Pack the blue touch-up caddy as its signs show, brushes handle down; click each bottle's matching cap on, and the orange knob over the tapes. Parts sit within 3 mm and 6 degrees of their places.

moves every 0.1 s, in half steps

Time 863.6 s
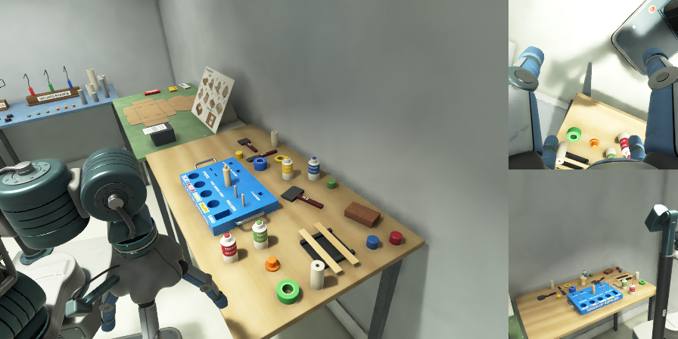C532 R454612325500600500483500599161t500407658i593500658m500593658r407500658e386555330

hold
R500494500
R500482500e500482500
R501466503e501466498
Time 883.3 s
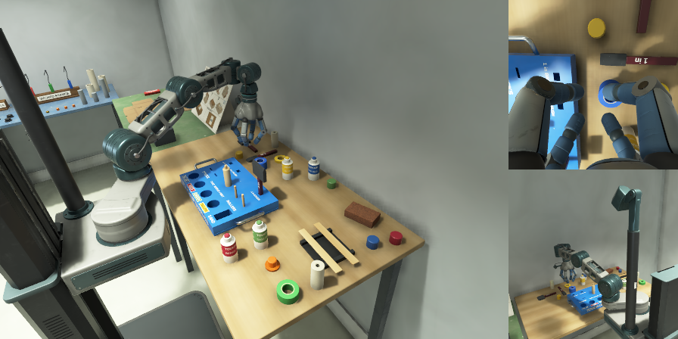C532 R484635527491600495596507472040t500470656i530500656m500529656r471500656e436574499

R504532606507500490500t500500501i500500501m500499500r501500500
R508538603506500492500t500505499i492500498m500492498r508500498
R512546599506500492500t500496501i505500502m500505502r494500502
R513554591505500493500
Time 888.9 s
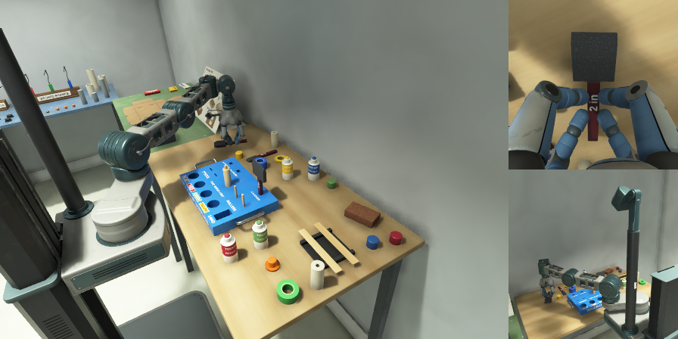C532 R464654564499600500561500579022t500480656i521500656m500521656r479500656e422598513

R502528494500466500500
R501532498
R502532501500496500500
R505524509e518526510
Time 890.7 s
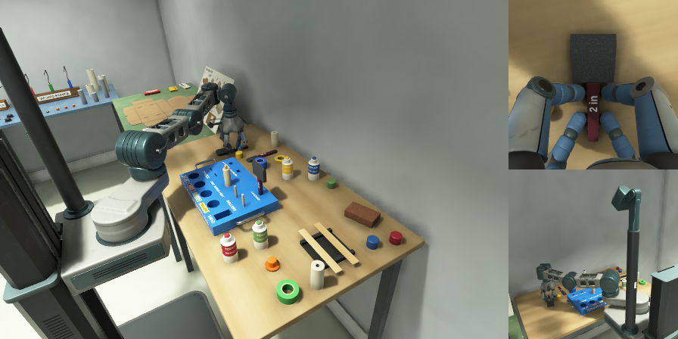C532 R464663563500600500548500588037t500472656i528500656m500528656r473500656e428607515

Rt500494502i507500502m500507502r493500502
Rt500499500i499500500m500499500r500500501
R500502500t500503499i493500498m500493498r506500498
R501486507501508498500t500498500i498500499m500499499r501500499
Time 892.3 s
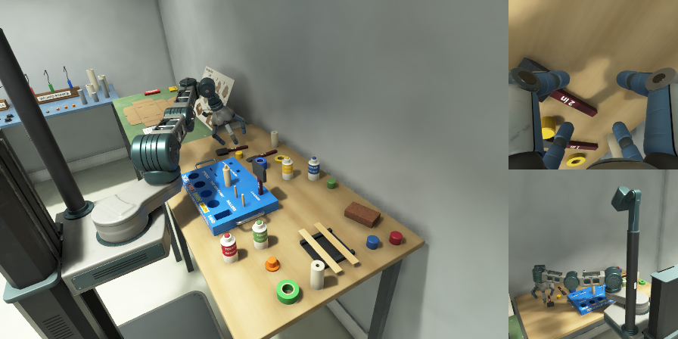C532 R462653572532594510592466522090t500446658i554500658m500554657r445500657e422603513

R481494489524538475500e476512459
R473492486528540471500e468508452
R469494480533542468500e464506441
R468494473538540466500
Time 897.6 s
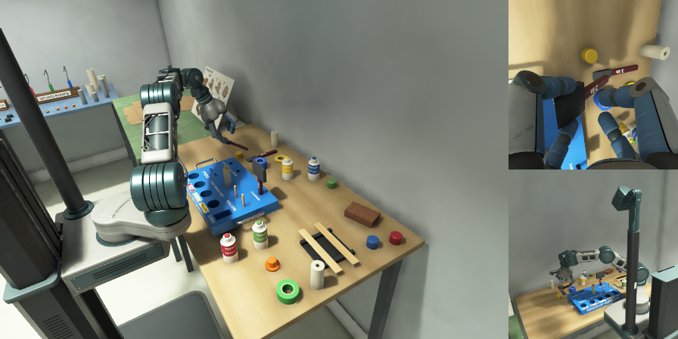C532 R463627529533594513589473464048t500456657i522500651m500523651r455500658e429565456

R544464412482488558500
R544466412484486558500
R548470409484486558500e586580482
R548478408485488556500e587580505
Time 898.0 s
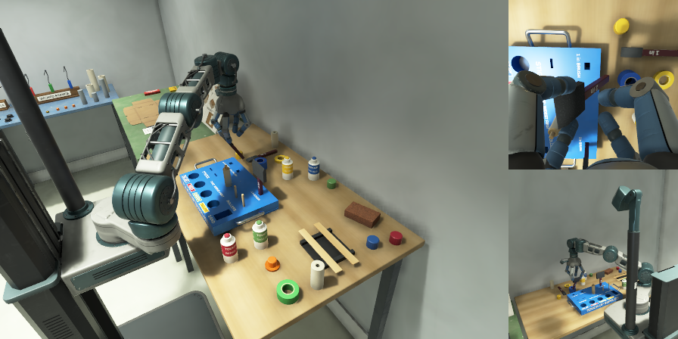C532 R472620509493600502596507474048t500456657i522500651m500523651r455500658e445570447

R542488418488488554500e579548508
R527504442493492541500i501500500r524501492e560522508
R518518464495496526500r524501492e539514506
R508518482496498514500r524501492
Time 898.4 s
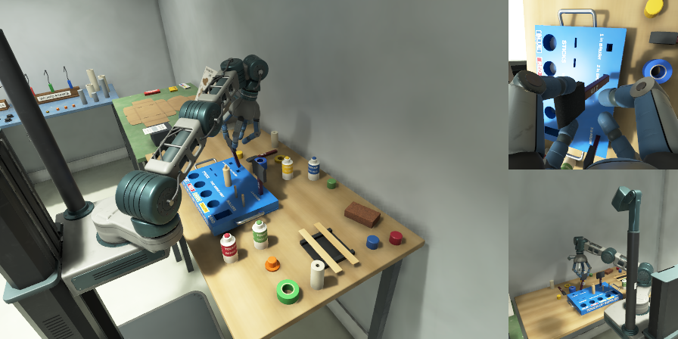C532 R476620499469595498593530478048t500456657i522500652m500523651r455500657e457577447

R502506494498498506500r524501492
Rr524501492
Rr524501492
R502502501r524501492
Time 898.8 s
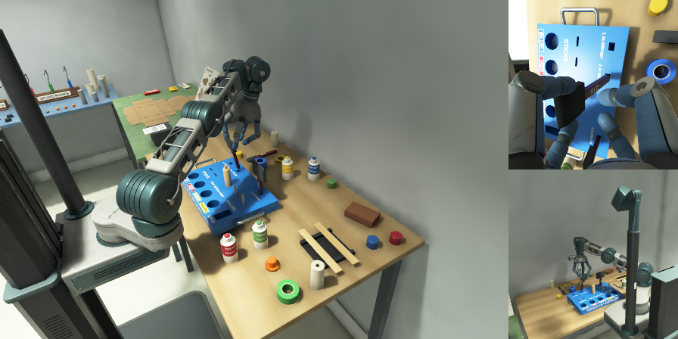C532 R476621498467594496592532479048t500456657i523500652m500523651r455500657e458578448

R502506505497500501500r524501492
R502512510r524501492e505502513
R502514505499502502500r524502492e503498508
R498512495r524502492e498500499
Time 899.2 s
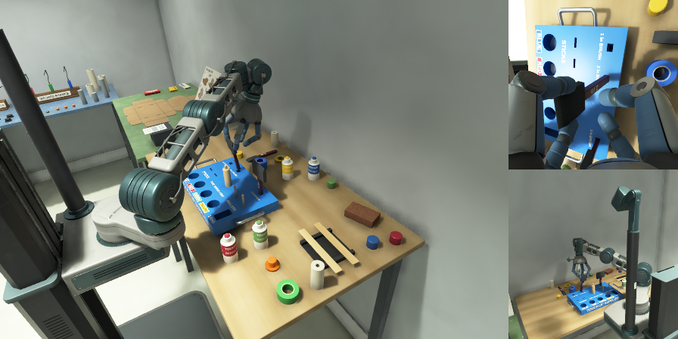C532 R477623499466594495592532478048t500456657i523500652m500523651r455500657e458578449

R497510488r524502492e495502491
R497510488r524502492e495504491
R498508495r524502492e497500497
R501506498r524502492e500504500
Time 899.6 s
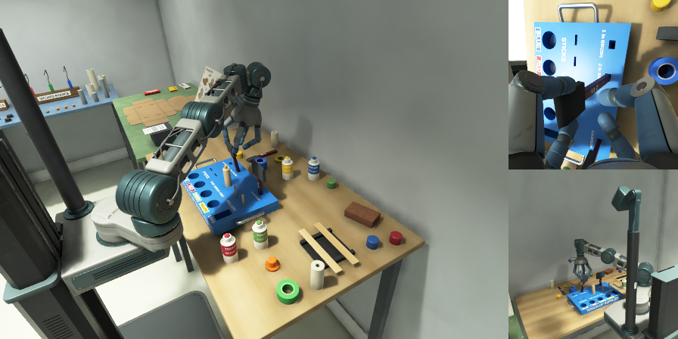C532 R476625497466594496592533478048t500456657i523500652m500523651r456500657e458578448

Rr524502492e500502500
Rr524502492
R500500500r524502492
Rr524502492
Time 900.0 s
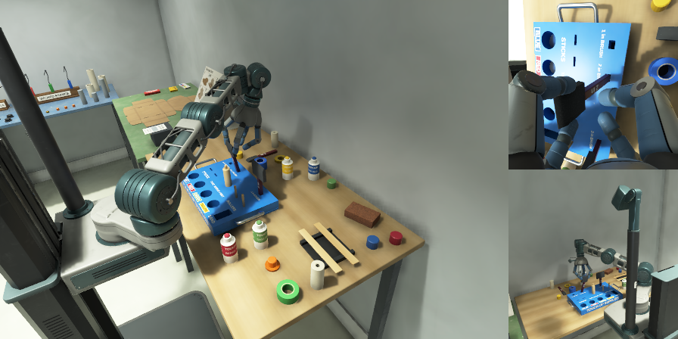C532 R476626497466594496592533478048t500456657i523500652m500523651r456500657e458579448

R501500503497500501500t500516496i497500499m500498499r527502491
R503500508490500502500t500518495i495500498m500495498r530502490
R506504516484500506500r530502490
R510506522482502507500r530502489
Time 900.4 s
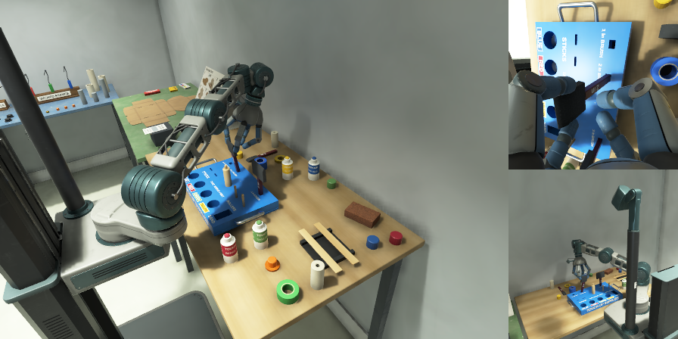C532 R477626499463593490591534476044t500456657i519500650m500519650r456500657e460578452

R511506524480502507500r530502489e520484550
R513514530475502509500r530502489e524480571
R514524534471502512500r530502489e522478586
R509528524480500507500r530502489e513490562
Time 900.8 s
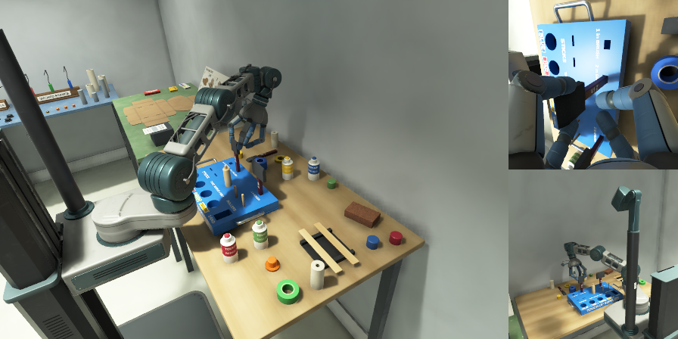C532 R480630505456586473588535468043t500456657i518500650m500518650r456500657e465575466

R501526507r530502489e502502527
R499518497r530502489e498504506
R502514501t500514497r523502493
R501508503500500500500t500505499r508501498
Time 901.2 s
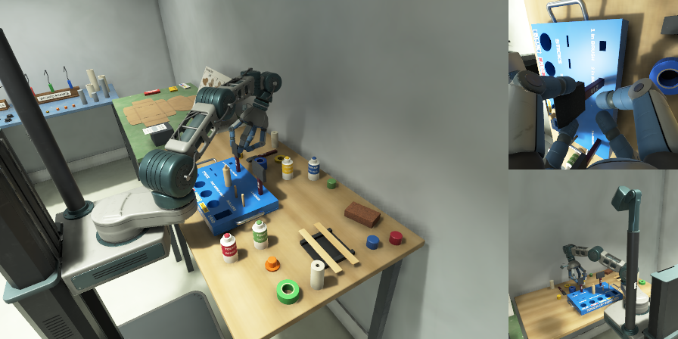C532 R480633506456585472588535468043t500456657i518500650m500518650r456500657e465575470

R501502498t500499500i501500500m500501500r499500500
Rt500497500i503500501m500503501r497500500
Rt500496500i506500501m500506501r496500500
Rt500491500i523500505m500523505r492500500
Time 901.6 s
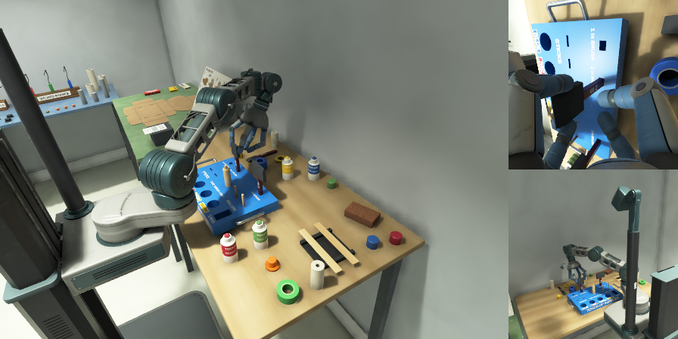C532 R480634506456585472588535468052t500451657i522500651m500522651r451500658e465576470

Rt500490500i526500506m500525506r491500500
Rt500496500i522500505m500522505r497500500
Rt500503500i513500503m500513503r502500500
Ri507500502m500508502r504500500
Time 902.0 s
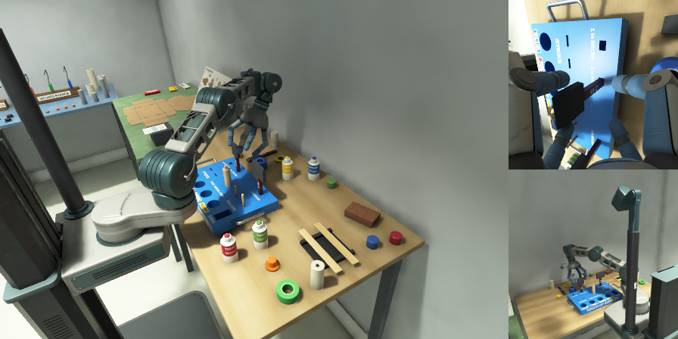C532 R480634505456585472588535468081t500447657i547500657m500547657r447500658e465576470

Ri504500501
hold
R500494500t500495500i508500500m500507500r495500500
R500468500t500493500i508500500m500508500r493500500e496470500
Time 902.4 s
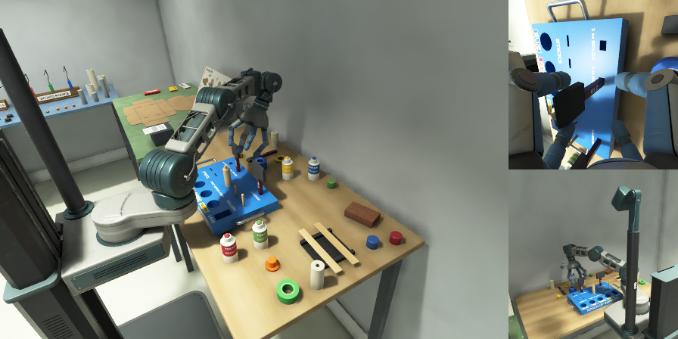C532 R480633505456585472588535467088t500446657i553500658m500553658r447500658e465575470

R500440496501502498500i507500500e491442496
R497432472498508490500e482426471
R498440445497516481500e472418438
R502458425496520474500e469428419
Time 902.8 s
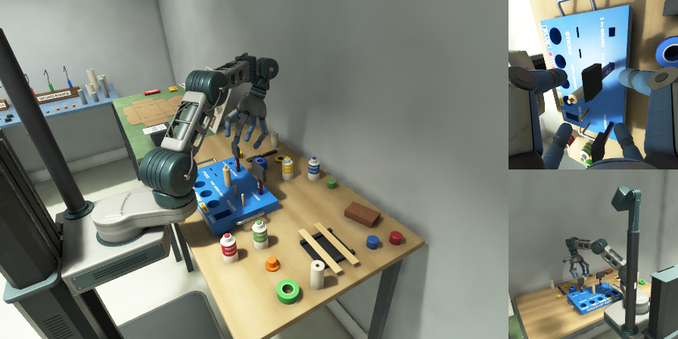C532 R480621500460588474588528462097t500442657i558500658m500557658r442500658e462561463

R504476419496522470500
R510488420494524469500
R518490423494524469500
R524492428494524469500
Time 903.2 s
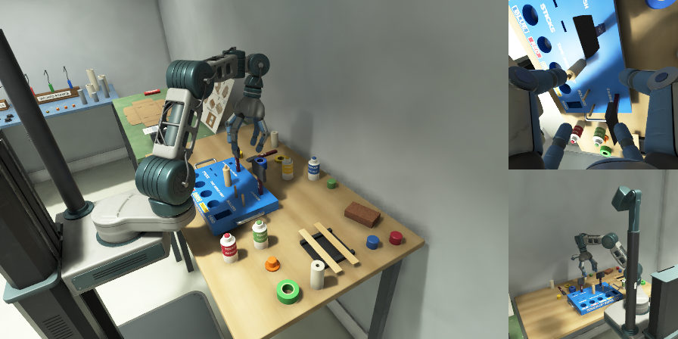C532 R483617481479595477583505444097t500442657i558500658m500558658r442500658e455550446

R530494430493524471500
R537496433491524470500
R543498440492524468500
R548498444492524468500
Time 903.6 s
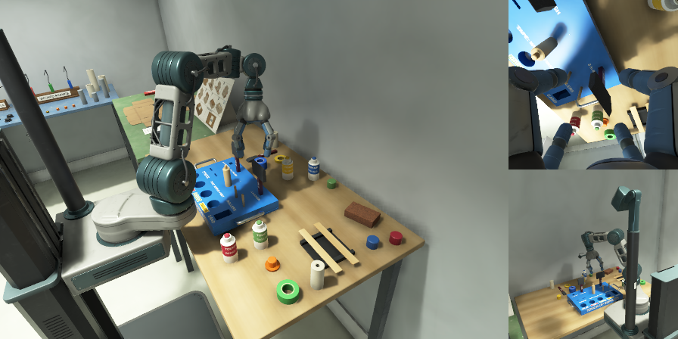C532 R492616467496597474570485430097t500442657i558500658m500558658r442500658e451542436

R554496445492522468500
R561496450492522468500
R565496454493522466500
R571496456493522466500
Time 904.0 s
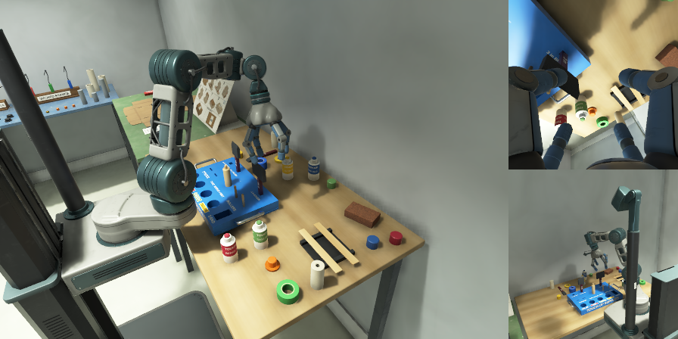C532 R504615458511595470554469422097t500442657i558500658m500558658r442500658e450540434

R575498458493520466500
R581498463493520466500
R585498465492520464500
R590498469492520464500
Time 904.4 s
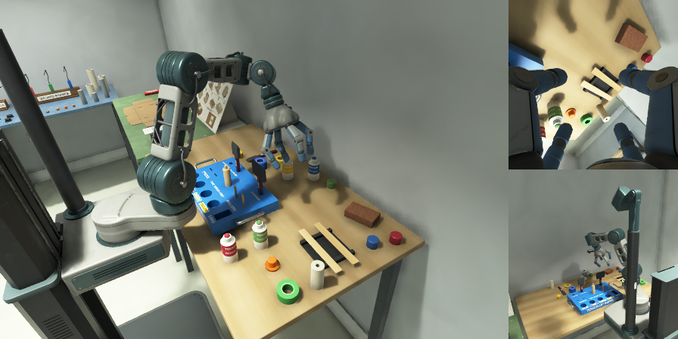C532 R521614449528588462532454417097t500442657i558500658m500558658r442500658e454542435

R594500473493518465500
R598508475493516465500
R602516476492516464500
R605526480492516464500
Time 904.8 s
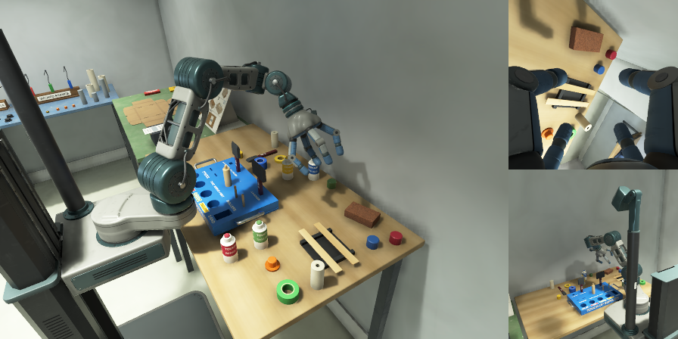C532 R544616442545575452505444417097t500442657i558500658m500558658r442500658e462548441

R603538483493514465500
R598556485493510466500
R587572489494508469500
R570588493495506476500
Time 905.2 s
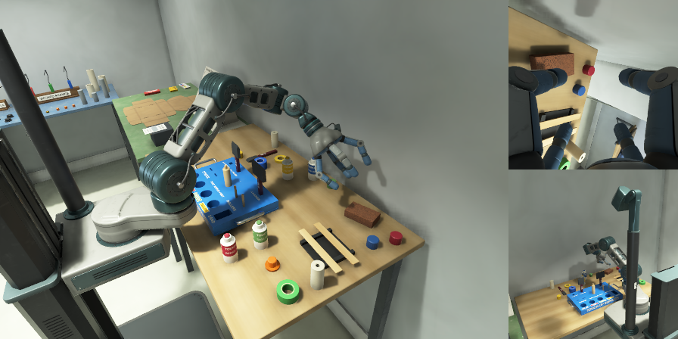C532 R564627438556561444485441420097t500442657i558500658m500558658r442500658e474560448

R550596495496504483500e543578523
R529588499498502488500
R513572499
R504542502
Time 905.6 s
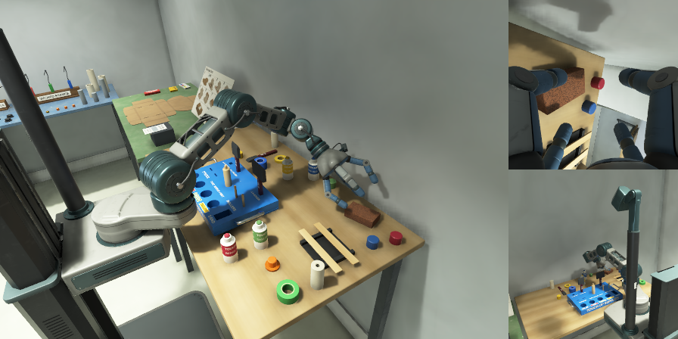C532 R569644438558557442479441422097t500442657i558500658m500558658r442500658e481574453

R502516501
hold
hold
R502526501
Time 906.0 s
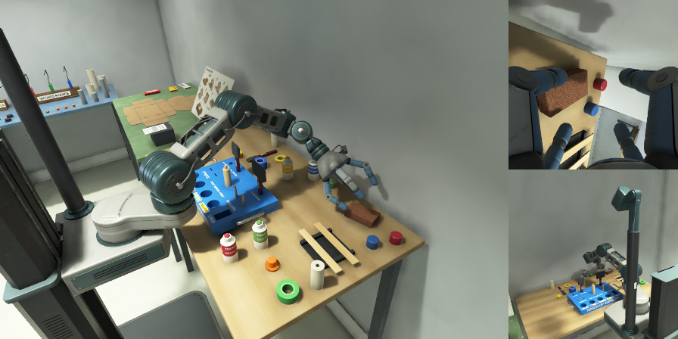C532 R570645438559557442479442421097t500442657i558500658m500558658r442500658e481575453

R502548501502498501500
R502552501
R501538498
R500520500
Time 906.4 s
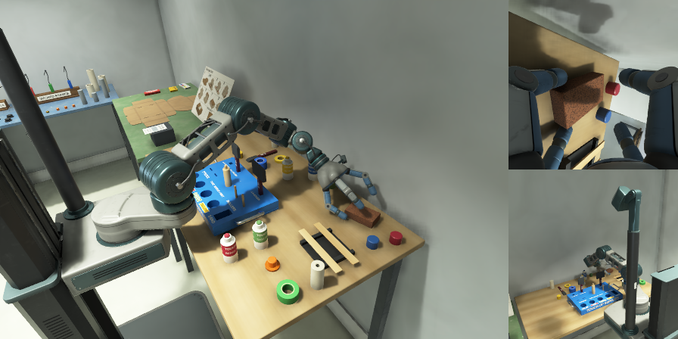C532 R570654438559557443480442421097t500442657i558500658m500558658r442500658e483580454

hold
R500502500
Rt500512500i488500500m500488500r512500500
hold
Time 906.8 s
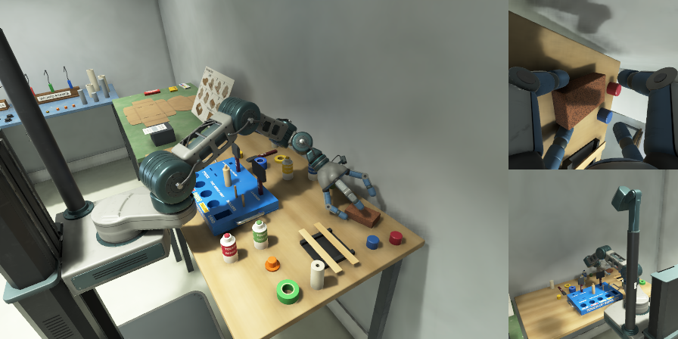C532 R570655438559558443480442421085t500448657i553500658m500552658r447500658e483580454

Rt500512500i488500500m500488500r512500500
Rt500499500i488500500m500487500r499500500
Rt500503500i495500499m500495499r507500499
Rt500511497i487500496m500487496r519500495
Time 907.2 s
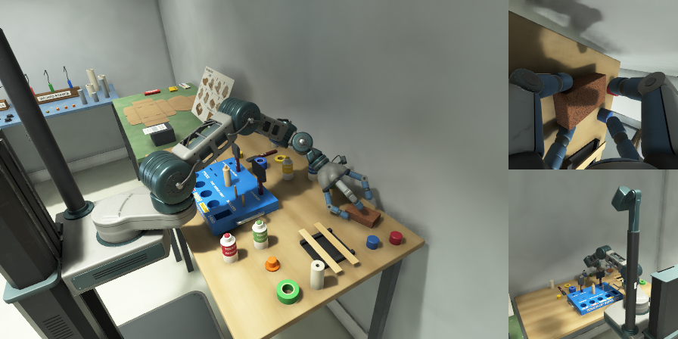C532 R570655438559558443480442421071t500451658i541500657m500540657r450500658e483580454

Rt500519495i480500492m500480492r529500491
Rt500520495i479500492m500479492r530500491
R500490500t500518495i487500495m500487495
R500474500i496500498m500496498
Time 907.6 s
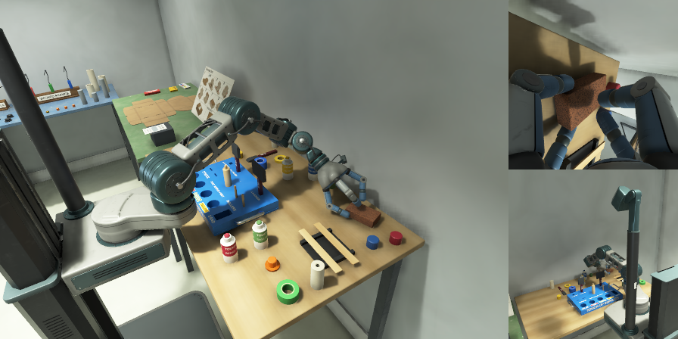C532 R570654438559558443480442421048t500453657i521500650m500520650r452500657e483580454

R500458500i500500501
R500444500
R500450500
R500474500
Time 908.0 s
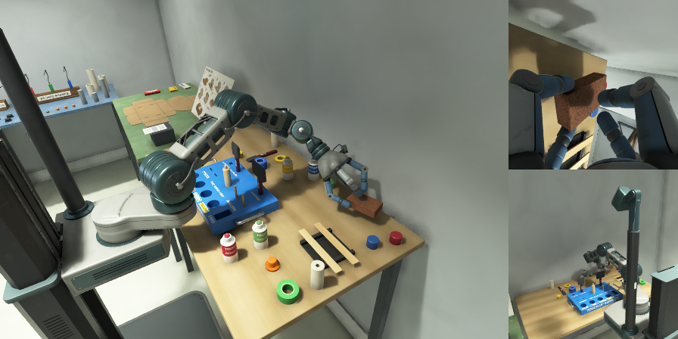C532 R570644438559558444480442421048t500453657i521500651m500520649r452500657e481574452

hold
R500500500
hold
R485496500506500502500
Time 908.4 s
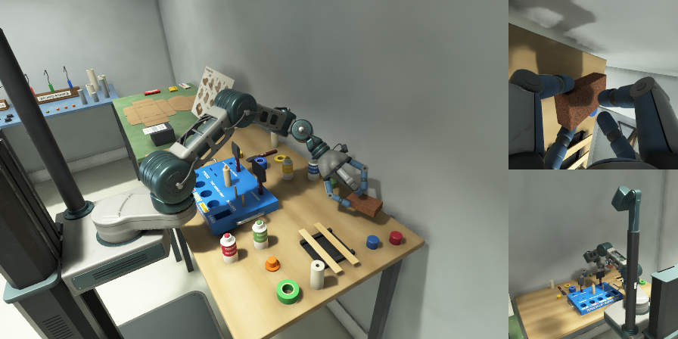C532 R570644438559558444480442421048t500453657i521500651m500520649r452500657e481573452

R460488498514502508500
R431480494522502514500
R410476492530502517500
R400474490533502520500e436418412
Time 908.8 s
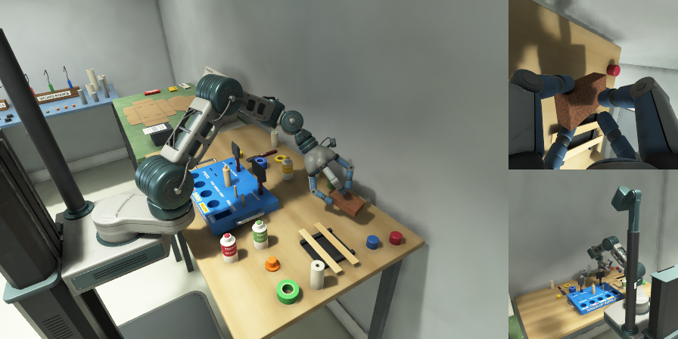C532 R554640437552572454485455412048t500453657i521500651m500520649r452500657e473560442

R398474489534504523500
R397474491534504523500
R397474493534504523500
R397474493534504523500
